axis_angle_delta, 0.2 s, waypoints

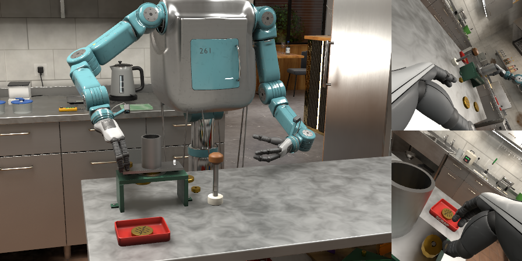R 509 -467 138, 16 17 -97, 99 -6 15, 41, tips 16 21 124, 22 77 125, 4 77 125. L 326 69 97, -37 -92 13, -87 39 31, 96, tips 15 12 123, 21 -106 124, 4 -106 125. Base. Camera 1804 -780 556, -90 37 -23, 38 92 1

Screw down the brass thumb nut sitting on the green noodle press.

right position: -2.2 0.2 0.0; rotation: 0.63 -0.49 0.60 0.1; gripper: 4.5; thumb: -0.2 -0.4 0.0; index: 0.0 0.0 0.0; middle: 0.0 0.0 0.0
left position: 0.0 0.0 0.0
base: 0.0 0.0 0.0
